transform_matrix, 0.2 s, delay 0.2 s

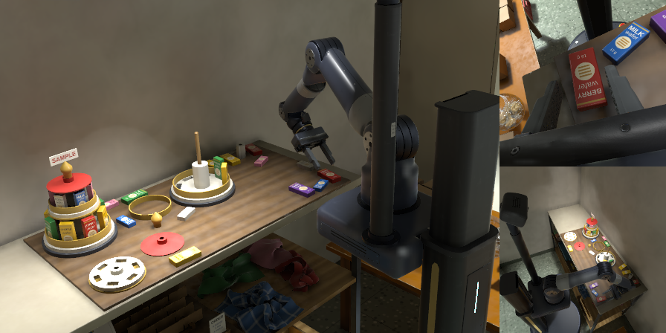R 445 -113 54, -80 5 -60, 5 100 1, 50. Base. Camera -925 1080 890, 76 -50 -42, -57 -82 -6
matrix: -0.600 0.055 -0.798 0.445 0.029 0.998 0.047 -0.113 0.800 0.005 -0.601 0.054; gripper: 0.050
base: 0.000 0.000 0.000

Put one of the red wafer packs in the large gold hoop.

matrix: -0.600 0.055 -0.798 0.443 0.029 0.998 0.047 -0.111 0.799 0.005 -0.601 0.035
